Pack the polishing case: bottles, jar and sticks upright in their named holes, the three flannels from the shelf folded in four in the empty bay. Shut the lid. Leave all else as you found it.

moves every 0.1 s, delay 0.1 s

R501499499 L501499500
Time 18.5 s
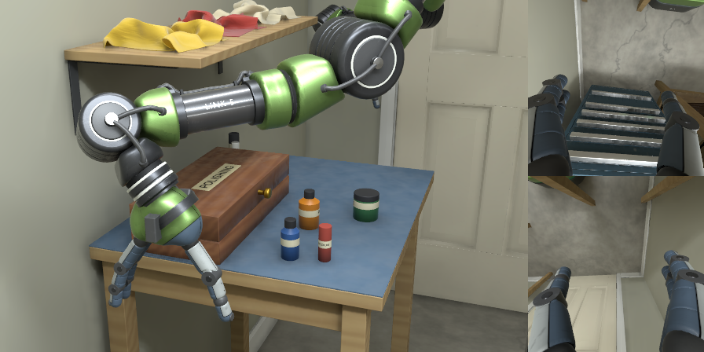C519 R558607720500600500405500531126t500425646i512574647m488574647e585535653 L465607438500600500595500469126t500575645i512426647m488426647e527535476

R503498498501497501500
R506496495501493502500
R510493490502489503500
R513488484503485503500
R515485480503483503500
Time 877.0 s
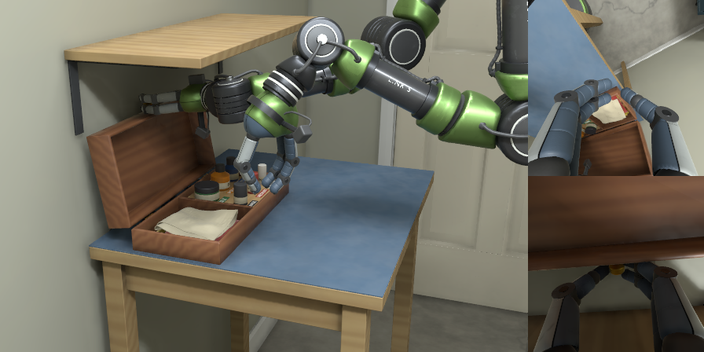C519 R435577593407514535465500406013t500483646i512515647m488513647e560546585 L495590503489599511417497444012t500515645i512486647m488486647e597565499

Rm500495500
Rm500495500
Rm500495500
Rt500504499i500497499m500498499
Rt500509497i500493498m500495497
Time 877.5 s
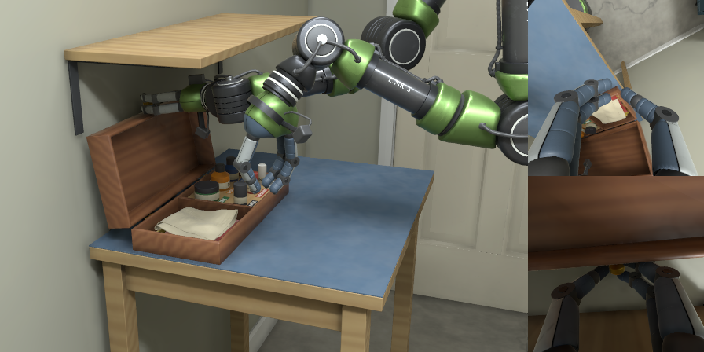C519 R435577593407514535465500406012t500482645i512515646m488507647e560546585 L495590503489599511417497444012t500515645i512486647m488486647e597565499

Rt500508497i500494498
Rt500506498m500498499
Rt500506498i500493498
Rt500508497i500492497m500499499
Ri500491497m500498499
Rt500509496m500497499
Rt500510496i500490496
hold
Rt500511496i500488496
Rt500513495i500487495m500498499
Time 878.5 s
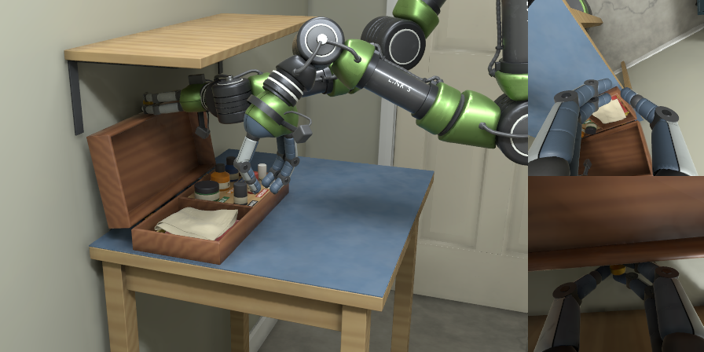C519 R435577594407514535465500406005t500486644i512514646m488502644e560546585 L495590503489599511417497444012t500515645i512486647m488486647e597565499

Rt500512496m500507501
Rm500506501
Rm500506501
Rm500507502
Rm500508502
Rm500509502
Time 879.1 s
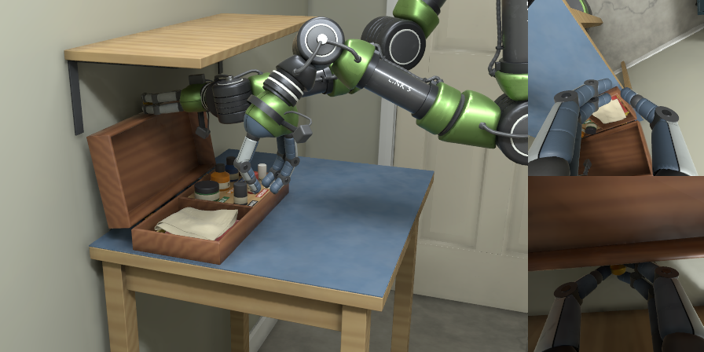C519 R435577594407515535465500406009t500486645i512514646m488510646e560546585 L495590503489599511417497444012t500515645i512486647m488486647e597565499

Rm500509502
Rm500503501
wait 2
R503498499
R505497498
R507497497
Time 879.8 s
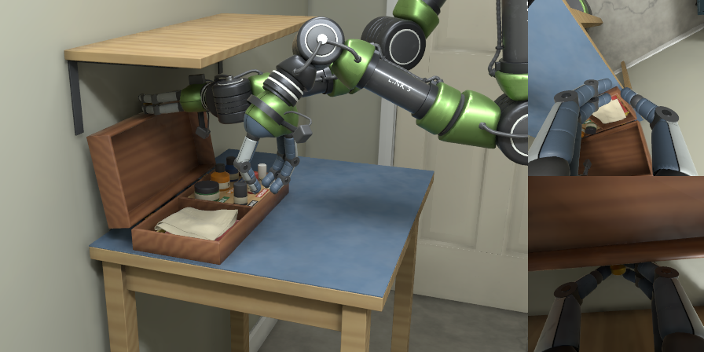C519 R436577594407515535465500406012t500487645i512514646m488516647e561546585 L495590503489599511417497444012t500515645i512486647m488486647e597565499

R510496496
R512496495
R515495494
R516495494
R518495493
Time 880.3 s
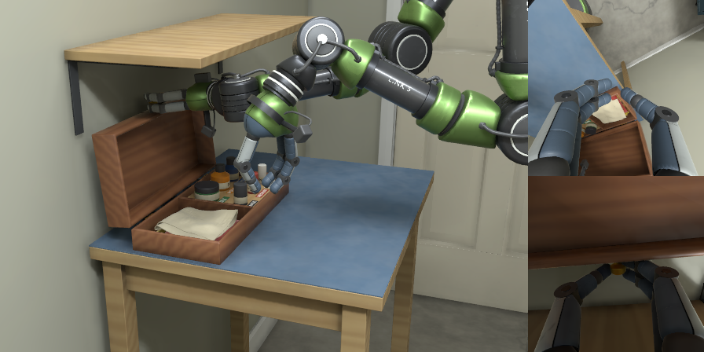C519 R440575592407515535465500406011t500487645i512514646m488516647e566550586 L495590503489599511417497444012t500515645i512486647m488486647e597565499

R519496492
R520496492
R521497492500500499500
R521498492
R521498492499500499500
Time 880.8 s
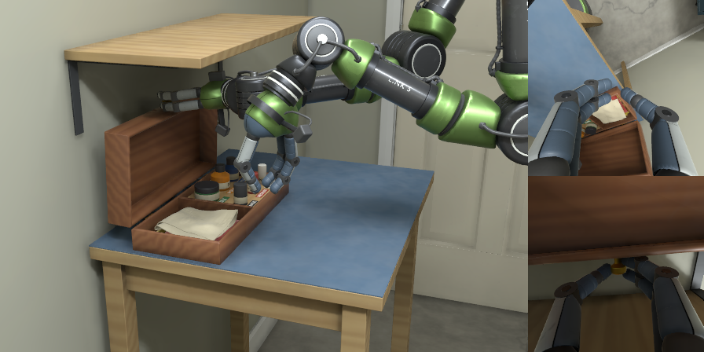C519 R448574589407515535465500406011t500487645i512515646m488516647e573554587 L495590503489599511417497444012t500515645i512486647m488486647e597565499

R520499492
R517499493499500499500
R515500494
R512500495
R509500496
